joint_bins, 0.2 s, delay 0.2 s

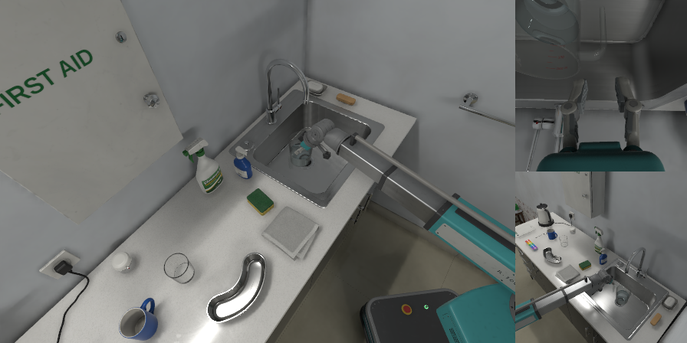R joints -33 151 153 7 -61 -20, 775 497 943, 34 36 -87, -77 64 -4, 29. Torso joints 613. Camera 2 668 1864, 60 2 -80, -10 -99 -10

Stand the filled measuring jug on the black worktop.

128 128 128 128 128 128 106 112
